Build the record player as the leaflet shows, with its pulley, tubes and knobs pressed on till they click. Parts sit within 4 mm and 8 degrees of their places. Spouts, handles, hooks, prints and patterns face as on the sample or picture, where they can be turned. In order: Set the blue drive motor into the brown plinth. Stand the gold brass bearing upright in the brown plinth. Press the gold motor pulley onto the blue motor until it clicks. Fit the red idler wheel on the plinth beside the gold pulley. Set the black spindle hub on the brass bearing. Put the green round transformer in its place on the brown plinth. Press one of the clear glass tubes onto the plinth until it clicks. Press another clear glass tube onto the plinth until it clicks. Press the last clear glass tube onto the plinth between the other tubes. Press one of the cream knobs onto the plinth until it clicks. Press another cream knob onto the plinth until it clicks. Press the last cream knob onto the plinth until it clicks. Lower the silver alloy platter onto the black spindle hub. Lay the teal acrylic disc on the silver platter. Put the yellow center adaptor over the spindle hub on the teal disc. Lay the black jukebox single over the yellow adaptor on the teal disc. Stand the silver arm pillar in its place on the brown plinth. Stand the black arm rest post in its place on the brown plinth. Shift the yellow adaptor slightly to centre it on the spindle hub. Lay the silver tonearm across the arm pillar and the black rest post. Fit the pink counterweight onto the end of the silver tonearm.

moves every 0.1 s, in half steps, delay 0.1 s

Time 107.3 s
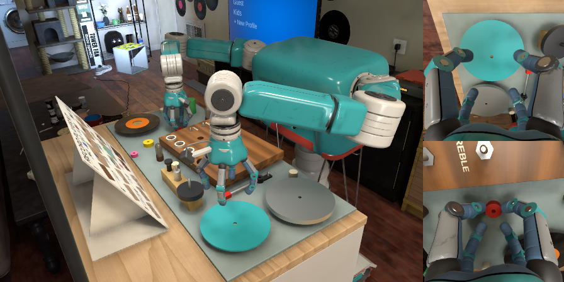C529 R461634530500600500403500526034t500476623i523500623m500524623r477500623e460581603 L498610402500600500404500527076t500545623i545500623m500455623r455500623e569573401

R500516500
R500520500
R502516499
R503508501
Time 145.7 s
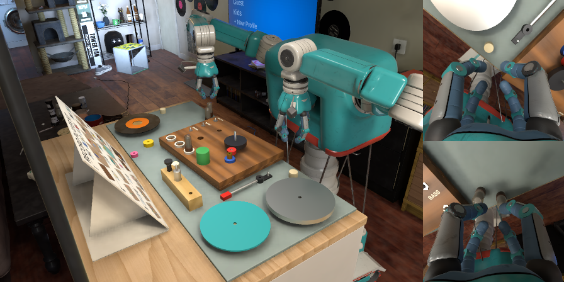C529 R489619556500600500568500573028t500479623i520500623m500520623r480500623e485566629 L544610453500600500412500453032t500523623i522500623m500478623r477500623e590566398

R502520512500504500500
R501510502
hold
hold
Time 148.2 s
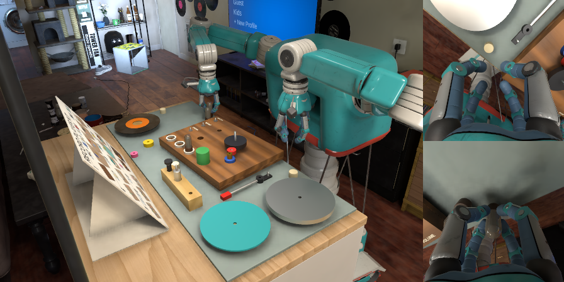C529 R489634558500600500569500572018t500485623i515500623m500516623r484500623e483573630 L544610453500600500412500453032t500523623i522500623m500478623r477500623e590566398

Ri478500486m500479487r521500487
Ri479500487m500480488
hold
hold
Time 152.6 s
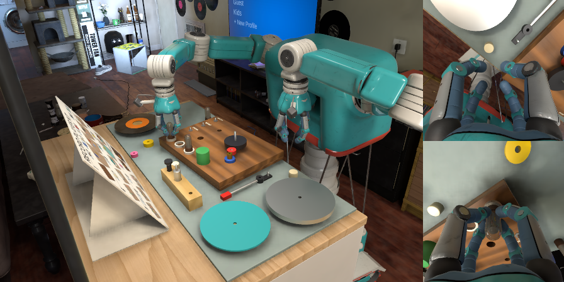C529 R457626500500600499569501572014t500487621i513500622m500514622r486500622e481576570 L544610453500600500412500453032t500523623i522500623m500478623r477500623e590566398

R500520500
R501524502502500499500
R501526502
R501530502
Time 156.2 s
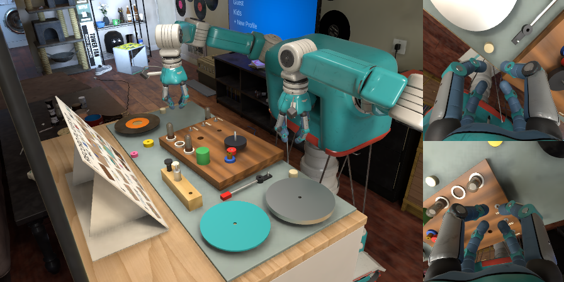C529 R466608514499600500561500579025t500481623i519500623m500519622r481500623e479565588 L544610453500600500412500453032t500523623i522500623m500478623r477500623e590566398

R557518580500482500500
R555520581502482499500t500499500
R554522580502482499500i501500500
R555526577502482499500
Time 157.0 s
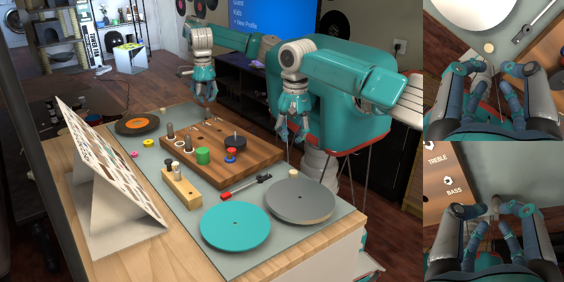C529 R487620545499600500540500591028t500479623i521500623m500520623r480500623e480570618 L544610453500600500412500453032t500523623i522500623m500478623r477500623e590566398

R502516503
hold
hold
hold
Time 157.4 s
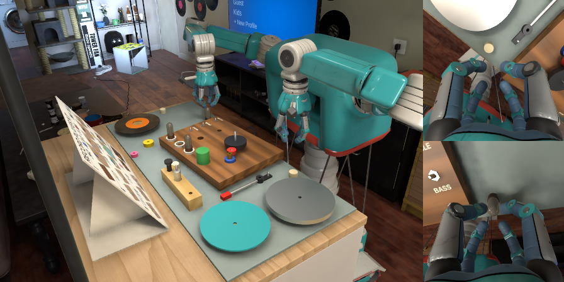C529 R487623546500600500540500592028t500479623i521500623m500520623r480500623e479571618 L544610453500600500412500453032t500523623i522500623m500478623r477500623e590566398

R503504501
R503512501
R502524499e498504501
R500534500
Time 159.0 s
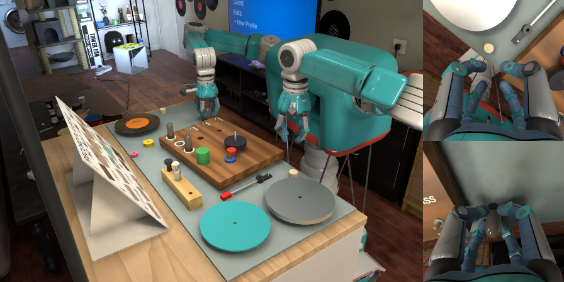C529 R488634546500600500540500592019t500484623i516500624m500516624r484500623e478576618 L544610453500600500412500453032t500523623i522500623m500478623r477500623e590566398

Rt500506497i490500495m500489494r509500495
Rt500511493i482500489m500481488r518500489
Rt500515491i478500486m500477486r522500487
Ri479500487m500478487
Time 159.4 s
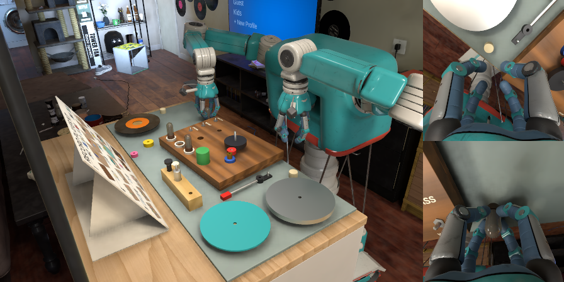C529 R488635546500600500540500592015t500485622i514500622m500514623r486500622e478576618 L544610453500600500412500453032t500523623i522500623m500478623r477500623e590566398

Rm500479487
Rr520500488
hold
R503494501
R502484499
R500470496
R493450479
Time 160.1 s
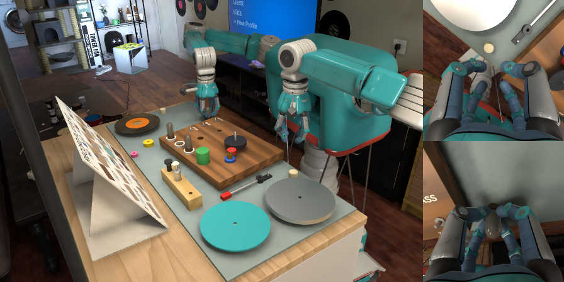C529 R488633546500600500540500592015t500485622i514500622m500514622r486500622e478575618 L544610453500600500412500453032t500523623i522500623m500478623r477500623e590566398

R484438459
R475442436
R471454420
R466464411
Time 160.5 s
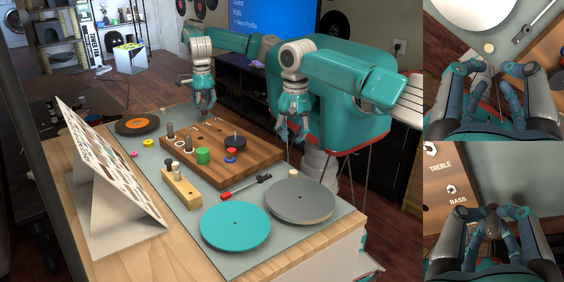C529 R483621535500600500540500592015t500485622i514500622m500514622r486500622e477570605 L544610453500600500412500453032t500523623i522500623m500478623r477500623e590566398

R465470410
R465472410497500499500
R465472410
R465474410500500500500
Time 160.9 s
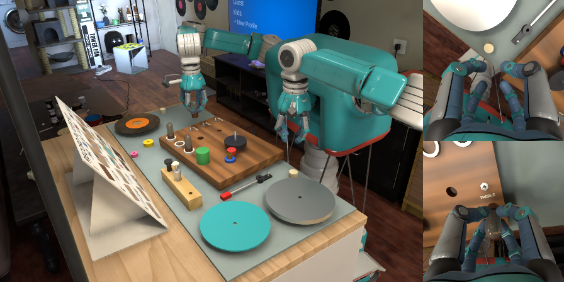C529 R475615515500600500540500592015t500485622i514500622m500514622r486500622e478569584 L544610453500600500412500453032t500523623i522500623m500478623r477500623e590566398

R465478410
R467494413
R469514421498500501500
R478534446
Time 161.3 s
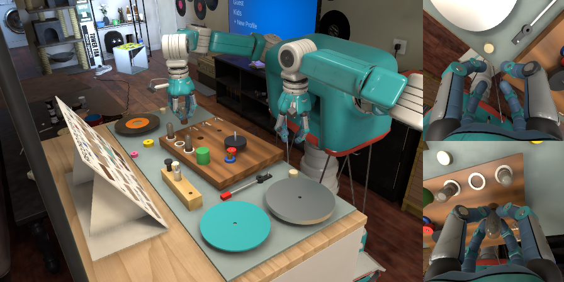C529 R467613495500600501540499592015t500486622i514500622m500514622r486500622e485570563 L544610453500600500412500453032t500523623i522500623m500478623r477500623e590566398

R489548472
R493540492
R499524498
R502510499
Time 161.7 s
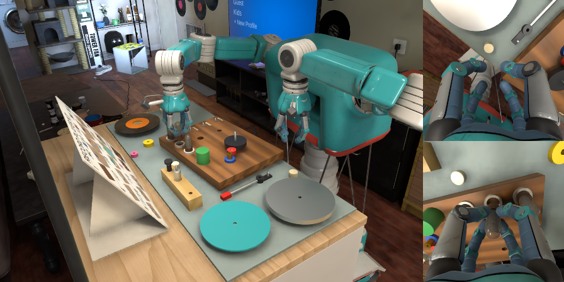C529 R465621489500600500540500592015t500486622i514500622m500514622r486500622e486574559 L544610453500600500412500453032t500523623i522500623m500478623r477500623e590566398

hold
hold
hold
R501496502
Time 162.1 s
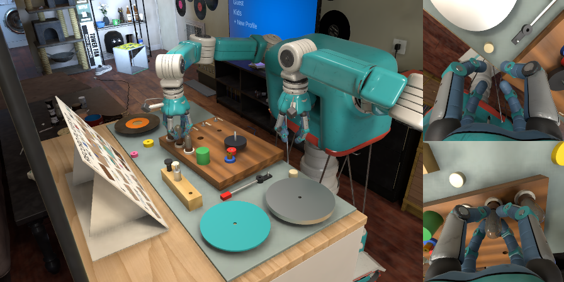C529 R465623489500600500540500592015t500486622i514500622m500514622r486500622e486575559 L544610453500600500412500453032t500523623i522500623m500478623r477500623e590566398

R501498502
R501500502
R501504502
R501506502
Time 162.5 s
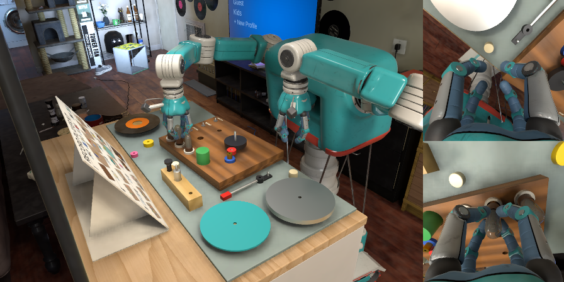C529 R465623489500600500540500592015t500486622i514500622m500514622r486500622e486575559 L544610453500600500412500453032t500523623i522500623m500478623r477500623e590566398

R501506502
R501504502
R500504500
R502504499
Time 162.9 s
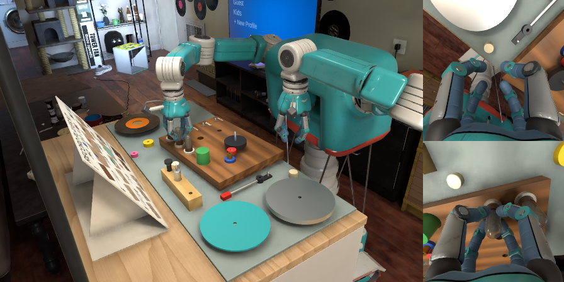C529 R465625489500600500540500592015t500486622i514500622m500514622r486500622e485576559 L544610453500600500412500453032t500523623i522500623m500478623r477500623e590566398

hold
R501498502
hold
hold
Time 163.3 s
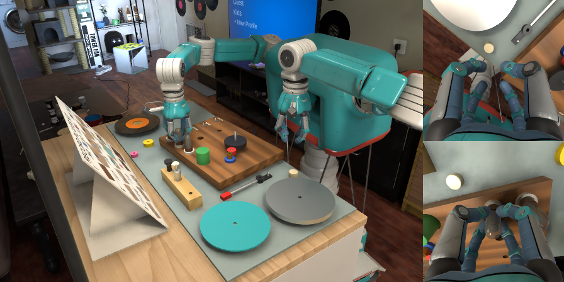C529 R465626489500600500540500592015t500486622i514500622m500514622r486500622e485577559 L544610453500600500412500453032t500523623i522500623m500478623r477500623e590566398

R501502502t500521486i471500479m500470478r529500479
R501506502t500525482i465500472m500465471r535500472
R501510502i465500471m500464470r535500471
R501514502t500525482
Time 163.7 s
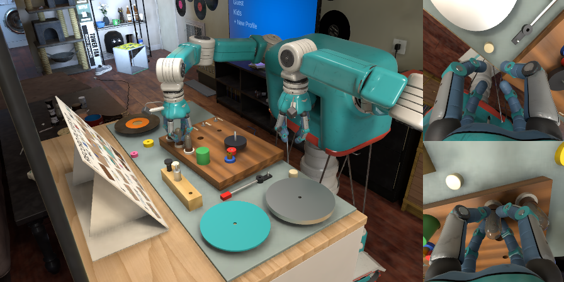C529 R465626489500600500540500592014t500486622i514500622m500514622r486500622e485577559 L544610453500600500412500453032t500523623i522500623m500478623r477500623e590566398

R500518500
R500522500
R500524500
R500530500
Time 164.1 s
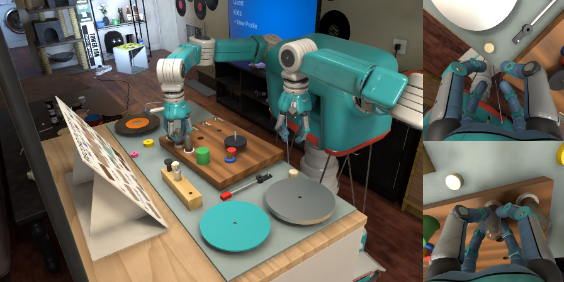C529 R465627489499600499540501592014t500486621i514500621m500514622r486500621e485577559 L545610453500600500412500453032t500523623i522500623m500478623r477500623e590566398

R500534500
R500538500
R497500499500500500500
R498500501502500499500
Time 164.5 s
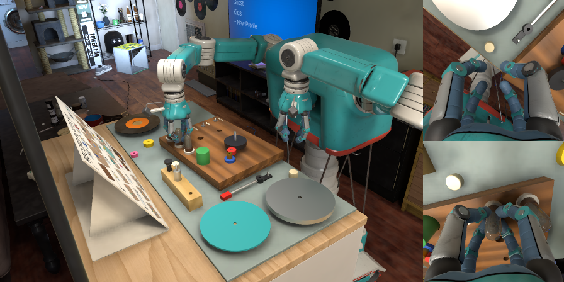C529 R465627489499600499540501592014t500486621i514500621m500514622r486500621e485577559 L545609454500600500412500453032t500523623i522500623m500478623r477500623e590566398

hold
hold
hold
hold
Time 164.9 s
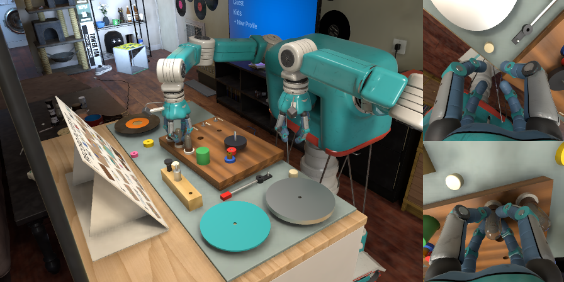C529 R465626489499600500540501592014t500486621i513500621m500514622r486500621e485577559 L544610453500600500412500453032t500523623i522500623m500478623r477500623e590566398

hold
R501498502
R501494502502500499500
hold
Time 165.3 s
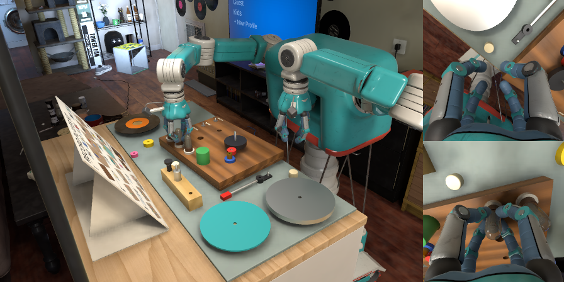C529 R465626489500600500540500592014t500486621i514500621m500514622r486500622e485577559 L544610453500600500412500453032t500523623i522500623m500478623r477500623e590566398

hold
Rt500519488i472500480m500471479r528500480
Rt500507497i489500495m500489495r511500495
Rt500499500i501500500m500501500r499500500
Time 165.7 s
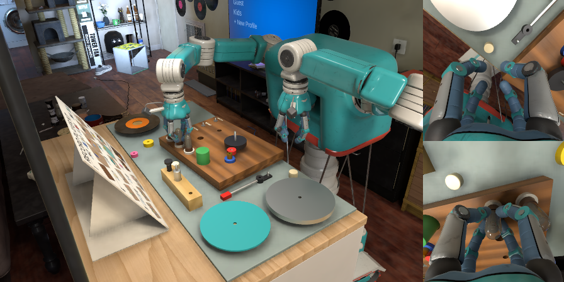C529 R465626489500600500540500592014t500486622i514500622m500514622r486500622e485577559 L544610453500600500412500453032t500523623i522500623m500478623r477500623e590566398

Rt500498500i502500500m500502500r498500500
Rt500498499i502500499m500502499r498500499
hold
hold
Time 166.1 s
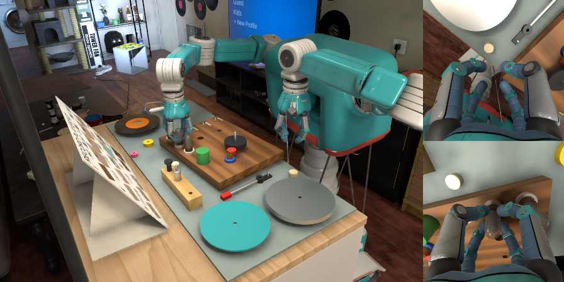C529 R465626489500600500540500592020t500483622i516500622m500516622r483500622e485577559 L544610453500600500412500453032t500523623i522500623m500478623r477500623e590566398

hold
R500494500
R501482502
R503464501t500501500r501500500
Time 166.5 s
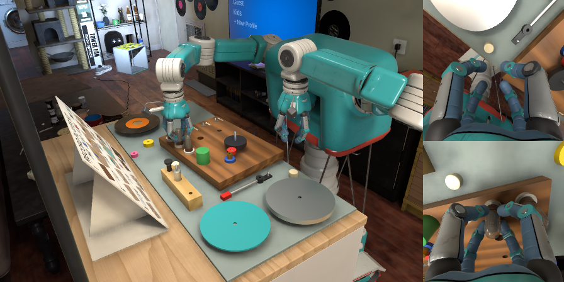C529 R465626489500600501540500592021t500483621i517500621m500517622r482500622e486576559 L544610453500600500412500453032t500523623i522500623m500478623r477500623e590566398

R501434506
R500412516t500499500i502500500m500502500r499500500
R492418543t500498500i503500500m500504500r498500500
R483442572t500496501i504500501m500504501r497500501
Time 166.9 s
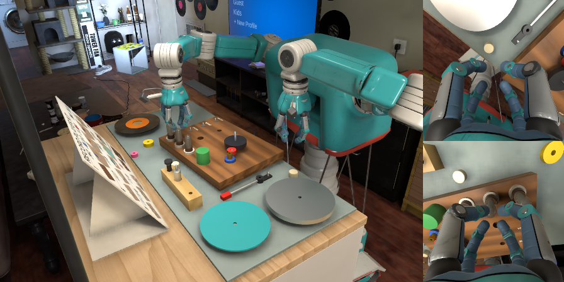C529 R464613491500600500540500592021t500483621i517500621m500517622r482500622e487570559 L544610453500600500412500453032t500523623i522500623m500478623r477500623e590566398

R474478593t500496501i504500501m500504501r497500501
R472508601t500497501i503500501r497500501
R474522604500500500500t500498501i502500501
R474526604
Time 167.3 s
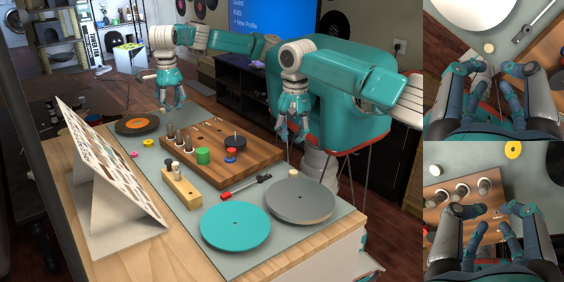C529 R458608512500600500540500592030t500478622i521500622m500522623r479500623e479568584 L544610453500600500412500453032t500523623i522500623m500478623r477500623e590566398

R474526604
R473528603
R473528603
R475526602
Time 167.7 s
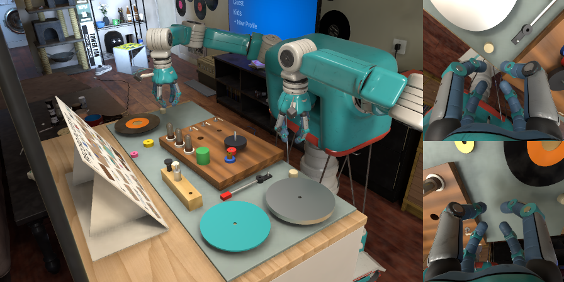C529 R453614532500600500540500592031t500478623i522500623m500522623r478500623e477571600 L544610453500600500412500453032t500523623i522500623m500478623r477500623e590566398

R476526603
R473526603
R472530601
R476534596
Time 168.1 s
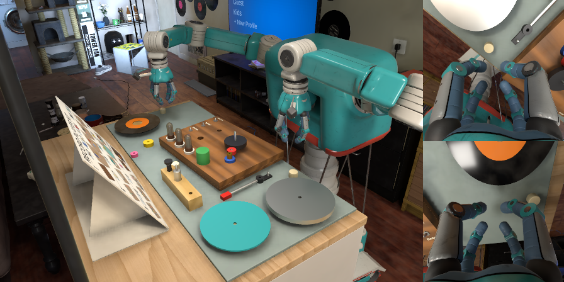C529 R447621555500600500540500592031t500477623i522500623m500522623r478500623e479574620 L544610453500600500412500453032t500523623i522500623m500478623r477500623e590566398

R481540580501500502500
R487542558
R493536532
R497526511e504502507
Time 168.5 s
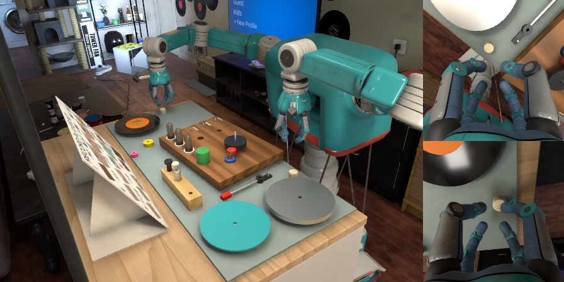C529 R442631573500600500540500592031t500478623i522500623m500522623r478500623e484579633 L544610453500600500412500453032t500523623i522500623m500478623r477500623e590566398

R500512500e500500500
hold
hold
hold
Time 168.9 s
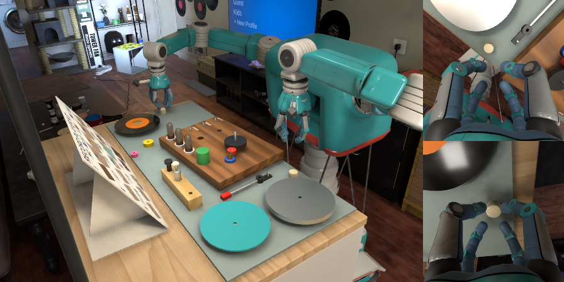C529 R442633573500600500540500592031t500478623i522500623m500522623r478500623e484579633 L544610453500600500412500453032t500523623i522500623m500478623r477500623e590566398

hold
hold
R500508500
R500518500
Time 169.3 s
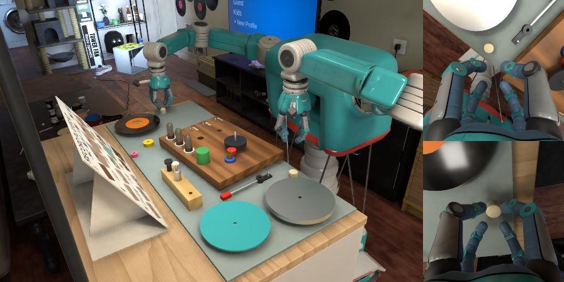C529 R442634573500600500540500592031t500478623i522500623m500522623r478500623e484579633 L544610453500600500412500453032t500523623i522500623m500478623r477500623e590566398

R500522500
R501516502
R501508502
hold
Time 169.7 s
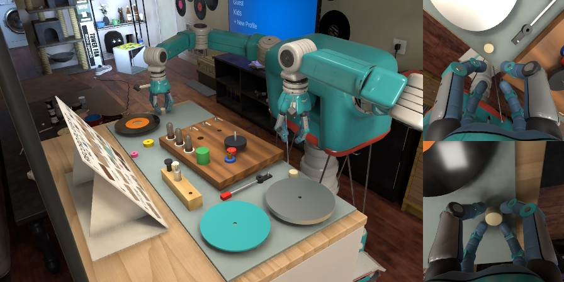C529 R442638573500600500540500592031t500478623i522500623m500522623r478500623e483580633 L544610453500600500412500453032t500523623i522500623m500478623r477500623e590566398

hold
Rt500504500i496500500m500497500r504500500
Rt500505500m500496500r505500500
Rt500505500i495500500r505500500
Rt500505500i495500500m500496500r505500500
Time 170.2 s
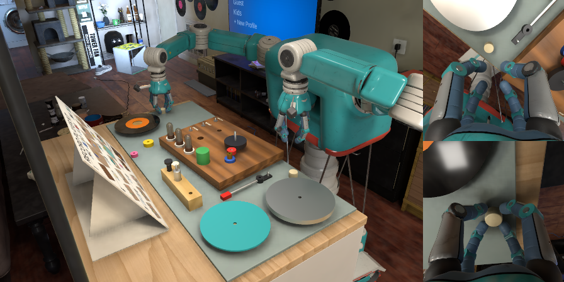C529 R442639573500600500540500592025t500481623i519500623m500520623r481500623e483581633 L544610453500600500412500453032t500523623i522500623m500478623r477500623e590566398

Rt500503500i495500500m500498500r501500500
Rt500504498i493500497m500493498r507500497
Rt500509495i486500492m500486493r515500492
Rt500513492i481500488m500480489r521500488
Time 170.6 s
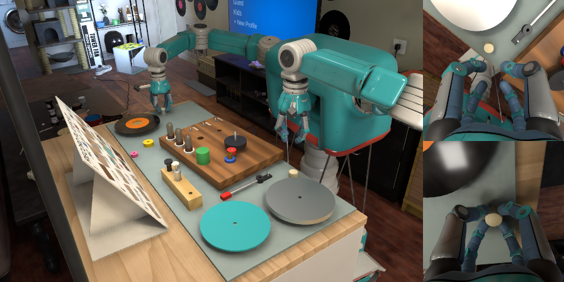C529 R441638573500600500540500592021t500484623i517500623m500518623r483500623e483581633 L544610453500600500412500453032t500523623i522500623m500478623r477500623e590566398

Rt500512493i482500489r520500489
Ri482500490m500482490r519500490
Ri483500491
hold
hold
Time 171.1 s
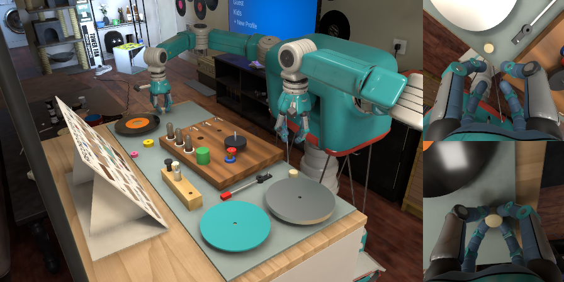C529 R442639573500600500540500592020t500485622i516500622m500517622r483500623e483581633 L544610453500600500412500453032t500523623i522500623m500478623r477500623e590566398

R506486494500502500500
R514474485500504500500
R533466461500512500500
R551464439500520500500
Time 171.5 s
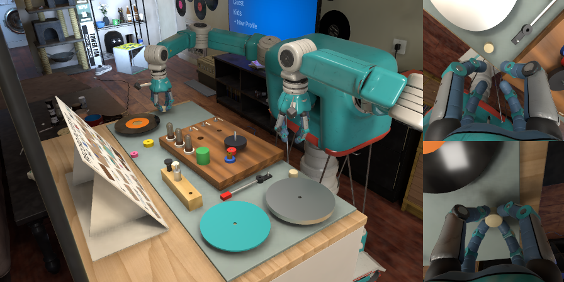C529 R445634569500600500544500590020t500485622i516500622m500517622r483500623e483579631 L544610453500600500412500453032t500523623i522500623m500478623r477500623e590566398

R562468426500526500500
R566472421500528500500
R568474418500528500500e484482447
R568472418497526499500
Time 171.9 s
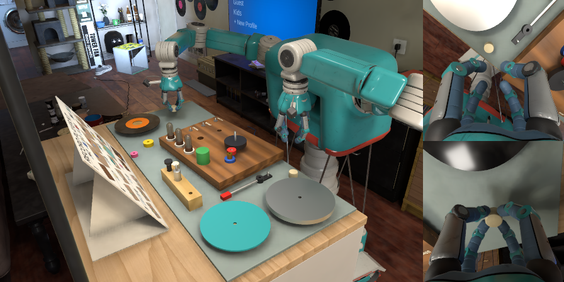C529 R457629554500600500559500581020t500485622i516500622m500517622r483500623e480577625 L544610453500600500412500453032t500523623i522500623m500478623r477500623e590566398

R568472418497528499500
R567474419500528500500
R567474419500528500500
R565476420499526498500
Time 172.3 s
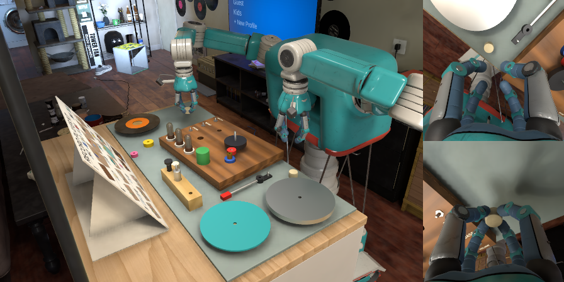C529 R473623534500600500576500565020t500485622i516500622m500517622r483500623e477572606 L544610453500600500412500453032t500523623i522500623m500478623r477500623e590566398

R557488431499524498500
R546500444500520500500
R529510465500512500500t500511495i483501491m499481490r519501490
R511516487
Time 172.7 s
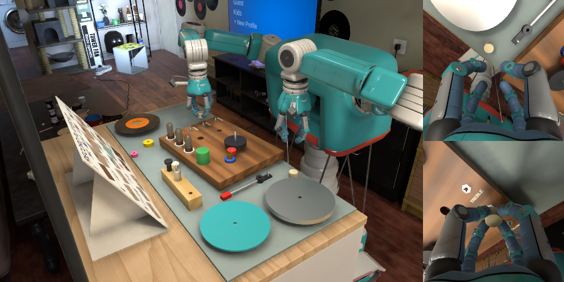C529 R483623521500600500584500554020t500484622i516500622m500517622r483500623e477571594 L544610453500600500412500453032t500523623i522500623m500478623r477500623e590566398

R503512501
R501502502498500501500
hold
hold
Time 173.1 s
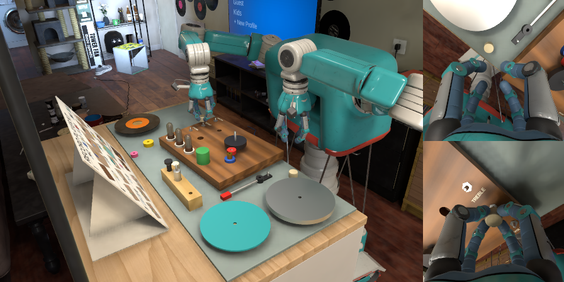C529 R483625521500600500584500554020t500484622i516500622m500517622r484500623e476572594 L544610453500600500412500453032t500523623i522500623m500478623r477500623e590566398

R501498502
R503502501t500511494i483501491m499482490r519501490
R502504499i483501491m499482490r519501490
R500506500i483501491m499482490r519501490
R501508502i483501491m499482490r519501490
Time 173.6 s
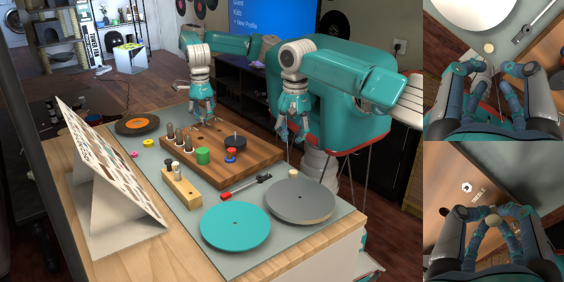C529 R483626521500600500584500554019t500484622i516500622m500517622r484500623e476573594 L544610453500600500412500453032t500523623i522500623m500478623r477500623e590566398

R501508502i483501491m499482490r519501490
R501508502i483501491m499482490r519501490
R503510501i483501491m499482490r518501490
R502508499i483501491m499482490r518501490
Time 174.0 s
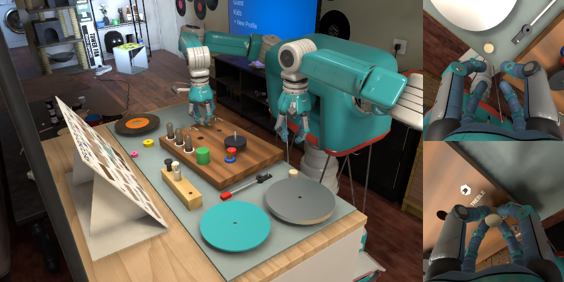C529 R483628521500600500584500554019t500484622i516500622m500517622r484500622e476574594 L544610453500600500412500453032t500523623i522500623m500478623r477500623e590566398

R502504499i483501491m499482490r518501490
Ri483501491m499482490r518501490
Ri483501491m499482490r518501490
Ri483501491m499482490r518501490
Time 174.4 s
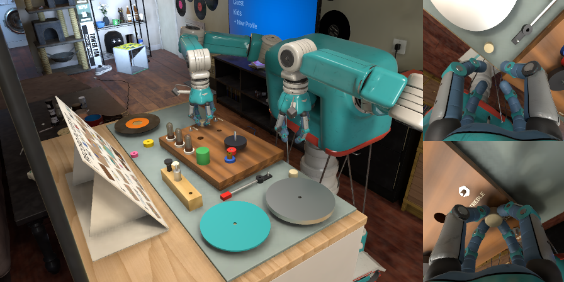C529 R483629521500600500584500554019t500484622i516500622m500517622r484500622e476575594 L544610453500600500412500453032t500523623i522500623m500478623r477500623e590566398

Rt500514492i479501488m499479487r522501487
R501502502t500523485i468501477m499468476r533501476
R501506502t500526482i465501472m499465472r536501471
R501510502i465501472m499465472r535501471
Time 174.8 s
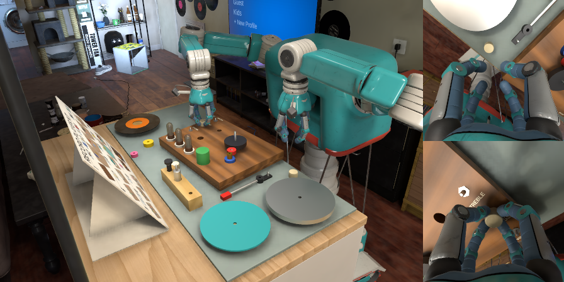C529 R483630521500600500584500554018t500485622i516500622m500516621r485500622e476575594 L544610453500600500412500453032t500523623i522500623m500478623r477500623e590566398

R501512502i466501473m499465472r535501471
R501516502i466501474m499466473r535501472
R501520502i466501474m499466473r535501472
R501524502i465500472m500466474
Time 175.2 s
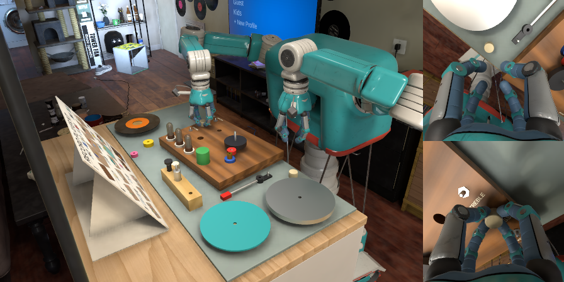C529 R483630521499600499584501554017t500485622i516500621m500516621r485500621e476575594 L544610453500600500412500453032t500523623i522500623m500478623r477500623e590566398

R500528500
R500532500
R500536500
R500498500502500499500
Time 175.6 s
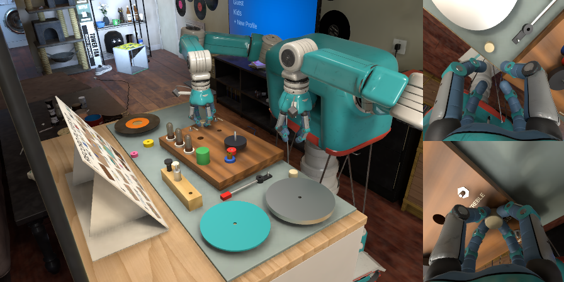C529 R483631521499600499585502553017t500486621i516500621m500516620r485500621e476576594 L545609454500600500412500453032t500523623i522500623m500478623r477500623e590566398

hold
hold
hold
hold
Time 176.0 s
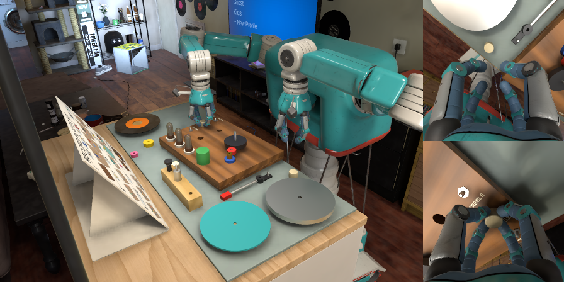C529 R483630521499600499585501553017t500486621i515500621m500516621r485500621e476575594 L544610453500600500412500453032t500523623i522500623m500478623r477500623e590566398

hold
R501498502502500499500
R501494502
hold
R501494502
